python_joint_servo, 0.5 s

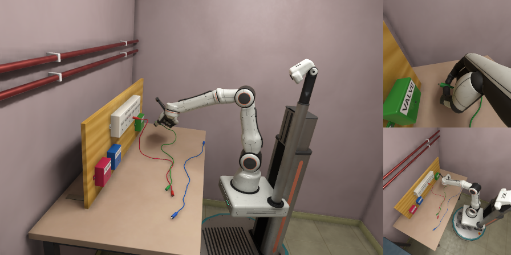R joints 24 9 107 -79 61 135, 565 -417 109, 52 -39 -76, -59 -81 1, 0, tips 25 51 154, 26 79 156, 9 64 89, -14 61 79, -31 60 72. Torso joints 310. Base. Camera 655 1225 757, -18 -91 -37, -98 15 12
arm.servo_j([0.427, 0.163, 1.876, -1.384, 1.065, 2.363])
arm.gripper.move(0.000)
arm.move_thumb(0.025, 0.051, 0.154)
arm.move_index(0.026, 0.079, 0.156)
arm.move_middle(0.009, 0.064, 0.089)
arm.move_ring(-0.014, 0.061, 0.079)
arm.move_little(-0.031, 0.060, 0.072)
torso.move(0.310)
base.move(0.000, 0.000, 0.000)

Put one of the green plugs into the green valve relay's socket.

arm.servo_j([0.492, 0.159, 1.841, -1.123, 0.815, 1.958])
arm.move_thumb(0.026, 0.060, 0.150)
arm.move_index(0.028, 0.069, 0.151)
arm.move_middle(0.009, 0.063, 0.089)
arm.move_ring(-0.014, 0.060, 0.079)
arm.move_little(-0.031, 0.059, 0.072)
